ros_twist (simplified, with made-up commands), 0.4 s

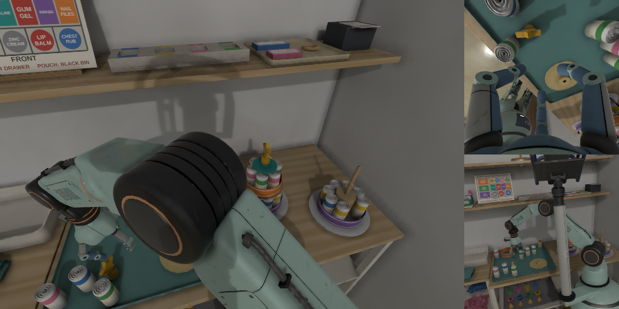R 452 359 170, 3 -9 -100, 42 -90 9, 58, tips 0 -37 146, 32 18 147, -32 19 147. Base. Camera 52 178 729, 72 -29 -63, -37 -93 0

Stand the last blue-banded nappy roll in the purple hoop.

twist: {linear: {x: 0.015, y: 0.231, z: -0.054}, angular: {x: -0.03, y: -0.03, z: 0.42}}
gripper: {position: 0.059}
thumb: {thumb_x: 0.000, thumb_y: 0.000, thumb_z: 0.000}
index: {index_x: 0.000, index_y: 0.000, index_z: 0.000}
middle: {middle_x: 0.000, middle_y: 0.000, middle_z: 0.000}
cmd_vel: {linear: {x: 0.000, y: 0.000}, angular: {z: 0.000}}
